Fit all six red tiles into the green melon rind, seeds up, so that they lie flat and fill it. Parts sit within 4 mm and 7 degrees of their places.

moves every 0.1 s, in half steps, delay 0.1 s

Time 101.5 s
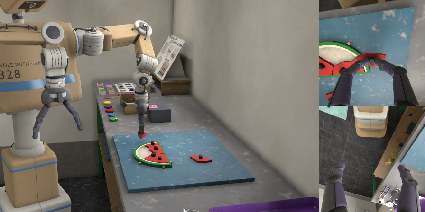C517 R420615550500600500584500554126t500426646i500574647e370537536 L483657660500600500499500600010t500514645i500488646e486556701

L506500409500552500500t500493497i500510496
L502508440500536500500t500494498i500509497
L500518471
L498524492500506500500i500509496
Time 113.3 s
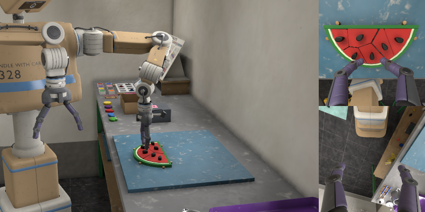C517 R421615550500600500584500554126t500426646i500574647e370536536 L487654631500600500525500403043t500530646i500471647e500560676

L498404500
L496420501
Re503500504 L496448499e500480500
Re503502504 L496460501e501472496
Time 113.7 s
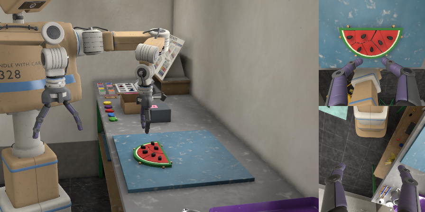C517 R420615550500600500584500554126t500426646i500574647e370536536 L487639631500600499525499403045t500531646i500470647e499556680

L498472500e500476498
hold
hold
hold
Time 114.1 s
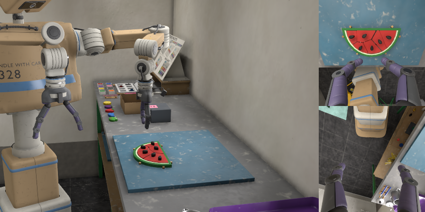C517 R421615550500600500584500554126t500426646i500574647e370537536 L487636631500600500525500403045t500531646i500470647e499553680

hold
hold
hold
L496496501
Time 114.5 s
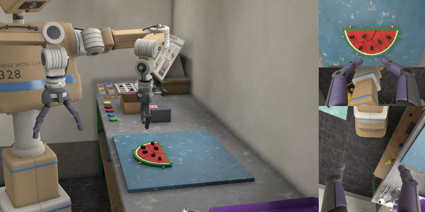C517 R421615550500600500584500554126t500426646i500574647e370537536 L487636631500600500525500403045t500531646i500470647e499553679

hold
hold
hold
hold
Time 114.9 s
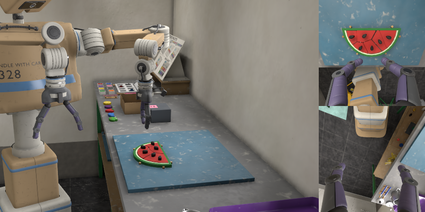C517 R421615550500600500584500554126t500426646i500574647e370537536 L487636631500600500525500403045t500531646i500470647e499553679

done
